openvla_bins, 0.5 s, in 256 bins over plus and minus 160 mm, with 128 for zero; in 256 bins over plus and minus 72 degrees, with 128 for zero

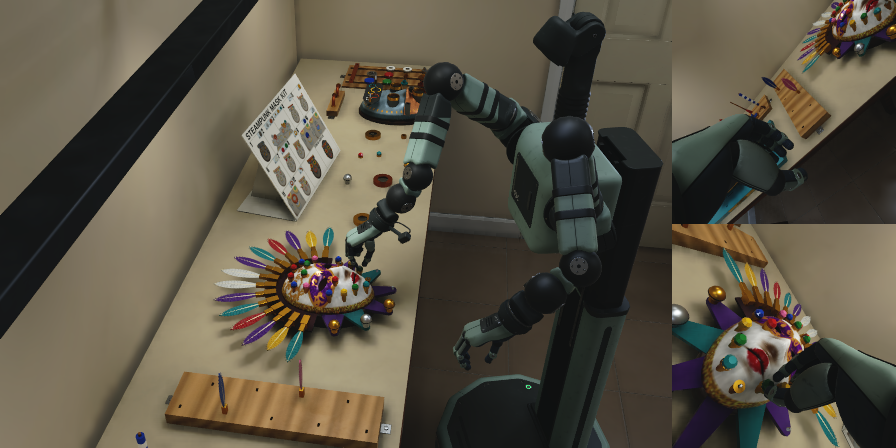R 57 96 1784, 0 81 58, -100 6 -7, 2, tips 13 28 105, 13 49 106, 6 37 63, -8 33 55. L 265 250 1361, 2 81 59, 100 3 -7, 27, tips 13 -20 104, 18 -58 105, 3 -59 105, -10 -59 102. Base. Camera 1249, -1 -81 -59

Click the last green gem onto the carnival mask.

129 133 132 128 128 128 1 128 129 128 128 127 128 128 128 127 128 128 128 128 128 128 128 128 128 83 128 128 128 128 128 128 128 128 128 128 128 128 128 128 128
